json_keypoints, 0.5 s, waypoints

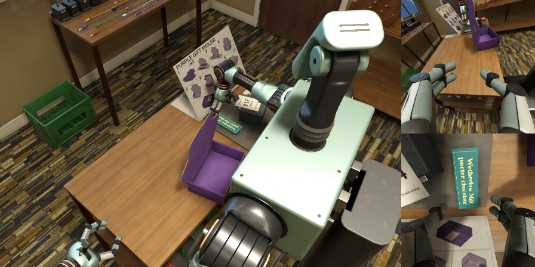R 500 -502 912, 0 0 -100, 10 99 0, 79, tips 0 -47 145, 12 49 147, -12 48 146. L 466 248 1038, 7 -91 -41, -97 4 -24, 44, tips 0 31 145, 12 -30 147, -12 -30 147. Base. Camera 8 441 2010, 35 -54 -77, -84 -54 0
{"right": {"points": [500.9, -502.3, 1032.3, 495.4, -551.1, 912.2, 505.3, -452.9, 912.4], "thumb": [0.0, -47.2, 145.4], "index": [11.5, 48.9, 146.8], "middle": [-11.5, 48.1, 146.5]}, "left": {"points": [457.9, 357.4, 1086.3, 434.7, 249.1, 1029.9, 496.9, 246.8, 1045.3], "thumb": [0.0, 31.3, 145.4], "index": [11.5, -30.0, 146.8], "middle": [-11.5, -29.9, 146.9]}, "base": [0.0, 0.0, 0.000]}

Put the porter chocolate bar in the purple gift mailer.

{"right": {"points": [498.0, -501.4, 966.3, 492.7, -550.2, 846.4, 502.5, -452.6, 846.3], "thumb": [0.0, -48.4, 145.4], "index": [11.5, 46.4, 146.8], "middle": [-11.5, 47.8, 146.5]}, "left": {"points": [459.1, 355.7, 1086.1, 435.4, 247.5, 1029.8, 498.4, 245.1, 1045.4], "thumb": [0.0, 31.6, 145.5], "index": [11.5, -30.9, 146.8], "middle": [-11.5, -30.9, 147.0]}, "base": [0.0, 0.1, 0.000]}
